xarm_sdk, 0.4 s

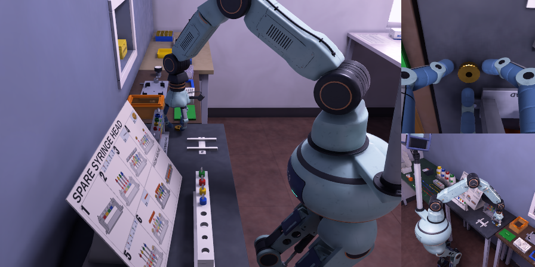R 418 -351 826, 0 1 -100, 50 86 0, 42, tips 0 -29 146, 25 14 147, -25 14 146. Base. Camera 401 823 1452, -5 -87 -49, -100 5 1
arm.set_servo_cartesian([418.0, -350.5, 825.5, 179.8, -0.3, 149.7])
arm.set_gripper_position(248)
arm.move_thumb(0.0, -28.9, 146.4)
arm.move_index(24.6, 14.2, 146.7)
arm.move_middle(-25.3, 14.2, 146.4)
base.move(0.0, 0.0, 0.0)

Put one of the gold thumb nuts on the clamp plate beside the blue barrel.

arm.set_servo_cartesian([418.0, -350.5, 817.6, 179.8, -0.2, 149.7])
arm.set_gripper_position(247)
arm.move_thumb(0.0, -29.1, 146.5)
arm.move_index(24.5, 14.1, 146.6)
arm.move_middle(-25.3, 14.0, 146.5)
base.move(-0.2, 0.2, 0.0)
